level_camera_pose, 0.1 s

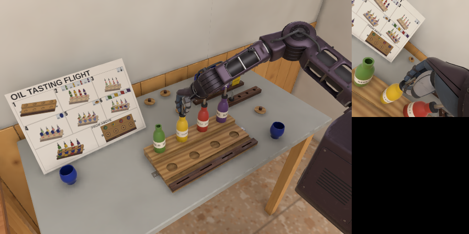R 25 589 702, -8 100 -1, -55 -4 84, 9, tips 13 28 104, 20 49 105, 5 50 105, -8 34 55, -18 32 50. Base. Camera 766, 0 66 75, 100 0 0
R506647426492600499445496584009t500500500i500500500m500500500r500500500l500500500 B500500500

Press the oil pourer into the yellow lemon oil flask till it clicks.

R506648426492600499445496584004t500501500i500499500m500499500
